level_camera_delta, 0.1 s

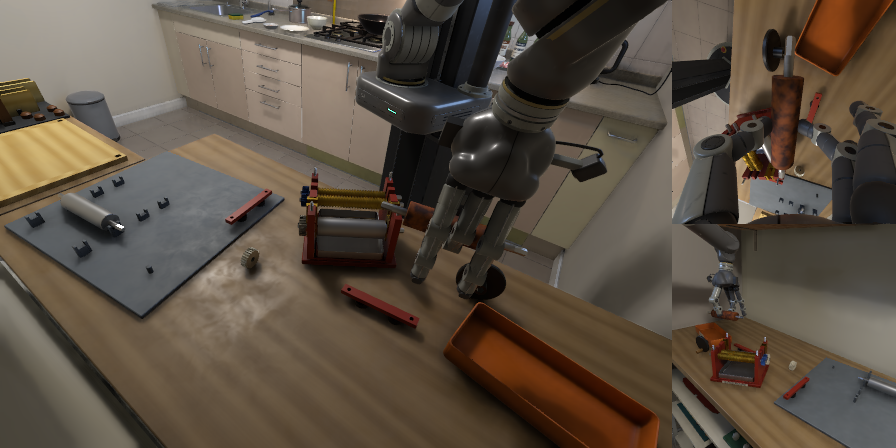R 191 280 348, 0 98 22, -35 20 -91, 30, tips 0 -26 175, 30 95 177, 0 27 177, -30 99 175. Base. Camera 480, 4 65 76, 100 -7 0

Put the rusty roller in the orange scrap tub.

R535498465493511502485t500526488i500500500m500456478r500500500 B500500500
